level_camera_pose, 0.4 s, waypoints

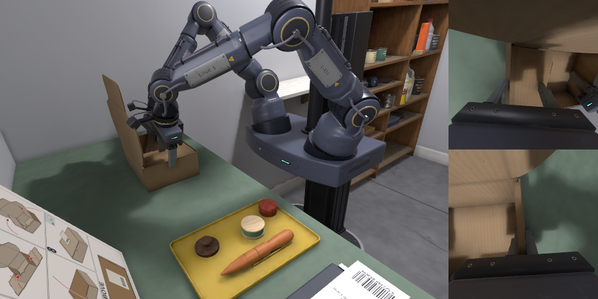R -312 403 883, -33 92 -20, -54 -1 84, 9. L -191 339 690, -18 95 25, -51 -30 80, 65. Base. Camera 1205, -3 43 90, 100 6 0
R422601471467592480446499584009 L452585423482595525449470580065 B500500500

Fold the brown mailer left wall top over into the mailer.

R422603471466592479446499584008 L452591423491600500446495584048
